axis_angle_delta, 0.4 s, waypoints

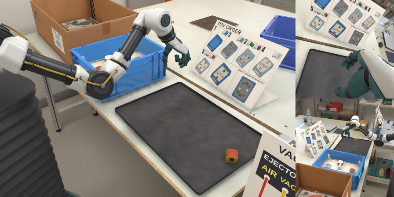R 555 -471 217, -2 17 -98, 74 -65 -13, 52, tips 15 13 125, 24 80 126, 6 81 125, -10 40 66, -22 39 60. Base. Camera -319 -943 746, 67 46 -58, 56 -83 -1

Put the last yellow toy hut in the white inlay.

position: 0.1 0.2 0.1; rotation: -0.47 -0.78 0.40 0.1; gripper: 5.3; thumb: 0.0 0.0 0.0; index: 0.0 -0.1 0.0; middle: 0.0 0.1 0.0; ring: 0.0 0.0 0.0; little: 0.0 0.0 -0.1
base: 5.4 -4.9 -0.1
